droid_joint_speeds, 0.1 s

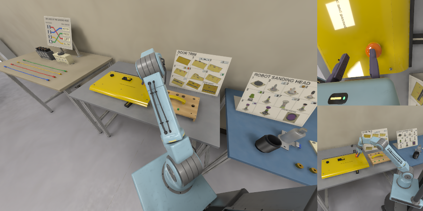R joints 1 45 -31 75 31 72 75, 698 -135 113, 33 26 -91, 62 -78 0, 53. Torso joints 427. Head -30 47. Camera 9 145 595, 59 -34 -73, -50 -87 0

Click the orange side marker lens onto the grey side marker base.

[0.06, 0.08, -0.01, -0.16, -0.03, 0.08, 0.04, 0.27, 0.002, 0.00, 0.00]
